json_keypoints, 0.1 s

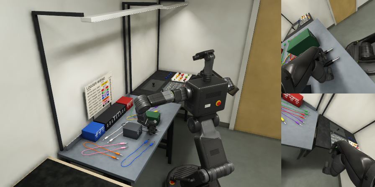R 440 -239 1054, 0 0 -100, 94 34 0, 17, tips 17 25 106, 17 69 108, 6 44 75, -10 40 66, -22 39 60. L 167 360 820, -13 -11 -99, -63 78 0, 16, tips 17 -25 106, 17 -69 108, 6 -43 74, -10 -40 66, -21 -39 59. Base. Camera -1244 1079 1947, 83 -36 -43, -40 -92 -1
{"right": {"points": [439.8, -239.5, 1174.1, 423.1, -245.7, 1054.0, 457.5, -233.2, 1054.2], "thumb": [16.9, 24.7, 106.3], "index": [17.3, 68.9, 108.1], "middle": [6.0, 43.7, 74.6], "ring": [-9.9, 40.1, 65.7], "little": [-21.7, 39.4, 59.6]}, "left": {"points": [183.3, 373.2, 938.5, 156.1, 374.5, 820.2, 178.8, 346.1, 820.2], "thumb": [16.9, -24.8, 106.3], "index": [17.1, -69.0, 107.6], "middle": [6.1, -43.3, 74.4], "ring": [-9.8, -40.0, 66.1], "little": [-21.3, -38.9, 59.4]}, "base": [0.0, 0.0, 0.000]}

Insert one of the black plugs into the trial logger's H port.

{"right": {"points": [440.0, -239.5, 1174.1, 423.1, -245.6, 1054.0, 457.6, -233.1, 1054.2], "thumb": [16.9, 24.6, 106.4], "index": [17.3, 69.0, 108.1], "middle": [6.0, 43.8, 75.0], "little": [-21.3, 39.7, 59.0]}, "left": {"points": [183.4, 372.8, 935.1, 156.3, 374.3, 816.8, 179.1, 345.8, 816.8], "thumb": [17.4, -24.7, 106.4], "index": [17.1, -69.1, 107.6], "middle": [6.0, -43.4, 74.9], "ring": [-10.1, -40.2, 65.9], "little": [-21.1, -39.0, 59.9]}}
